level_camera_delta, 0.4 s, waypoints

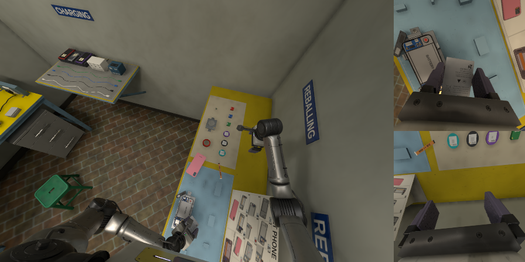R 301 659 257, -1 100 1, 19 -1 98, 94. L -33 848 -146, 46 82 36, 67 -5 -74, 58. Base. Camera 1799, 0 90 44, 100 0 0

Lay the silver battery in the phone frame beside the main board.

R500500500 L449512533504441504498 B500500500
